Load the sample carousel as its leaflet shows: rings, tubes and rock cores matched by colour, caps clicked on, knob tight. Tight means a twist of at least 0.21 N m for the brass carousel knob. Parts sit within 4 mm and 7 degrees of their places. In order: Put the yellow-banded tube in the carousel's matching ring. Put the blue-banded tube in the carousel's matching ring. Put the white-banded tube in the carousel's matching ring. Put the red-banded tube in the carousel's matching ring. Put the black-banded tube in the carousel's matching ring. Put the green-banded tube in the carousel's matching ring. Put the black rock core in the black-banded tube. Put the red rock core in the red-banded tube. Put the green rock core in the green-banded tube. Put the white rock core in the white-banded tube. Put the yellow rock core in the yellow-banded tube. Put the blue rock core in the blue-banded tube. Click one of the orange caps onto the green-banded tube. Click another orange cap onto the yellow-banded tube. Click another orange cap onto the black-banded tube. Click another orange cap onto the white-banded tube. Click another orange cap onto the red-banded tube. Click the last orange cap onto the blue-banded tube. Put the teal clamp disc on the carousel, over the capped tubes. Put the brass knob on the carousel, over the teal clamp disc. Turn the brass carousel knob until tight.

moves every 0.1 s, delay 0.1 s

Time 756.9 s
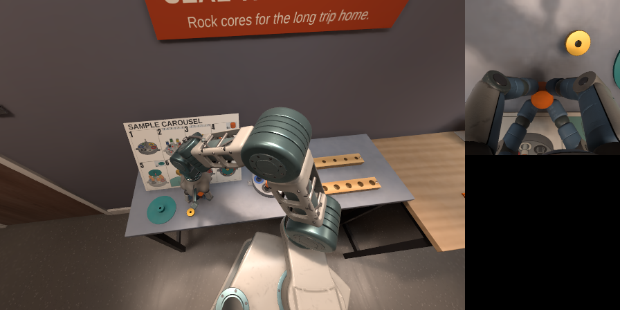C556 R468669315500600500421500562023t500479656i519500657m500521657r478500657e517560290 E531555

R546477512
R547480513t500519490i470500481m500471482r529500482
R548482514t500521488i467500478m500467479r532500479
R548484514t500522488i466500477m500466478r533500479
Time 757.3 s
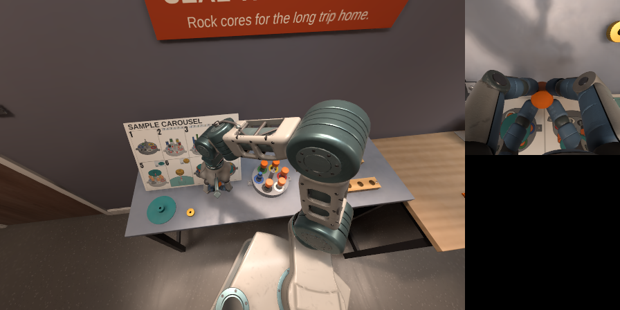C556 R487659321499600500421499562022t500479656i519500657m500521657r478500657e534554287 E531555

R549486513
R549487513
R550489514
R548491514
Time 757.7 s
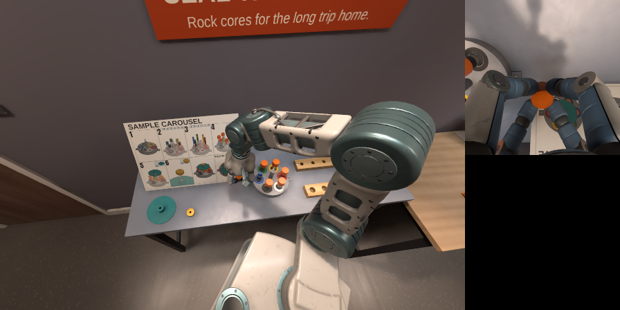C556 R507653326499600500421499562022t500480656i519500657m500521657r479500656e550551283 E531555

R545494513
R536497510
R526502507
R515504504t500519490i469500480m500469480r530500481
